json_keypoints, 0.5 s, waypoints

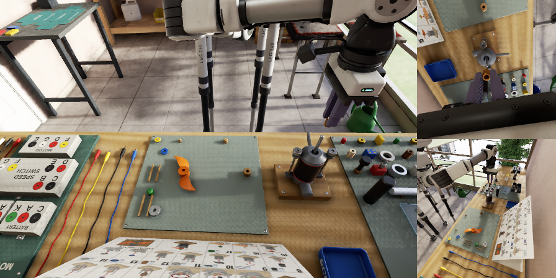R 717 187 263, 0 0 -100, -100 0 0, 15. Base. Camera 1071 -28 582, -67 -9 -74, -7 100 -6
{"arm": {"points": [716.6, 187.0, 383.4, 734.3, 187.0, 263.4, 699.4, 186.8, 263.4]}, "base": [0.0, 0.0, 0.000]}

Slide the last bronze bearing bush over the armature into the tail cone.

{"arm": {"points": [716.8, 187.1, 333.1, 732.0, 187.1, 213.2, 702.5, 187.0, 213.1]}}
